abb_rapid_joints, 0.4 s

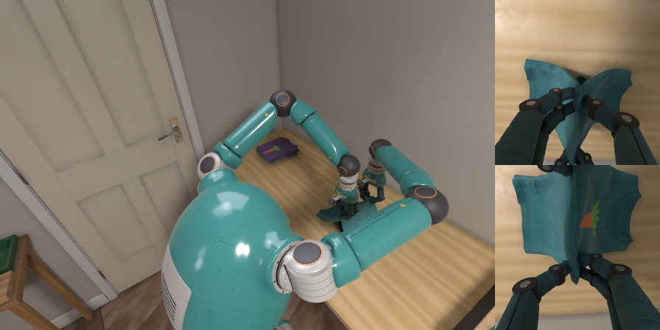R joints 117 40 -85 75 101 -84 -27, 568 -49 883, -2 0 -100, 7 100 0, 3, tips 0 -14 145, 12 6 146, -12 6 146. L joints 148 30 -118 101 -60 51 168, 442 -40 884, 8 0 -100, 7 100 0, 2, tips 0 11 145, 12 -10 146, -12 -6 147. Torso joints 404. Base. Camera -161 -467 1654, 37 72 -59, 84 -53 -12
T_ROB_R: MoveAbsJ [116.6,40.5,-85.5,75.4,101.0,-83.7,-27.2], vmax, fine, tool0;
T_ROB_R: g_MoveTo 2.8;
T_ROB_R: Set_thumb [0.0,-14.1,144.8];
T_ROB_R: Set_index [11.5,5.8,146.2];
T_ROB_R: Set_middle [-11.5,5.7,146.2];
T_ROB_L: MoveAbsJ [147.5,29.5,-118.3,100.9,-60.1,51.0,168.1], vmax, fine, tool0;
T_ROB_L: g_MoveTo 2.2;
T_ROB_L: Set_thumb [0.0,11.3,145.1];
T_ROB_L: Set_index [11.5,-9.7,146.3];
T_ROB_L: Set_middle [-11.5,-6.3,147.4];
Set_torso [404.4];
Set_base [0.0,0.0,0.0];

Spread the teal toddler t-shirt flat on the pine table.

T_ROB_R: MoveAbsJ [120.1,41.1,-82.8,73.8,103.5,-89.0,-27.3], vmax, fine, tool0;
T_ROB_R: g_MoveTo 0.0;
T_ROB_R: Set_thumb [0.0,14.6,128.4];
T_ROB_R: Set_index [11.5,-16.4,133.9];
T_ROB_R: Set_middle [-11.5,-17.2,133.7];
T_ROB_L: MoveAbsJ [151.4,33.1,-115.4,101.0,-56.8,56.4,165.0], vmax, fine, tool0;
T_ROB_L: g_MoveTo 0.0;
T_ROB_L: Set_thumb [0.0,-17.3,127.3];
T_ROB_L: Set_index [11.5,12.6,134.8];
T_ROB_L: Set_middle [-11.5,19.1,133.7];
Set_base [-0.2,-0.1,0.0];
